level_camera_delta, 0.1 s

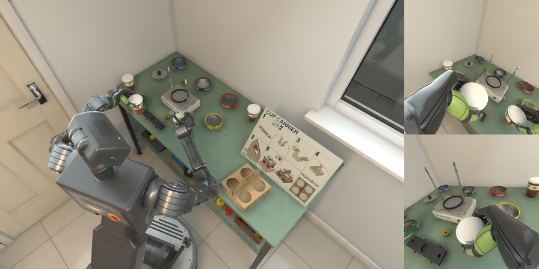R -154 1156 945, -52 70 48, 68 -1 74, 61, tips 14 11 124, 21 87 125, 4 87 125, -12 83 122, -28 83 109. L -366 1010 952, 68 71 16, 23 0 -97, 60, tips 15 -9 124, 21 -85 125, 4 -84 125, -13 -79 121, -27 -81 109. Base. Camera 1266, -2 81 59, 100 3 0

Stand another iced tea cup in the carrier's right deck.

R504467496500500500485t503521497i500486500m500494499r500498499l500500500 L500499500500500500485t502479498i501514500m500505499r500502500l500499500 B500500500
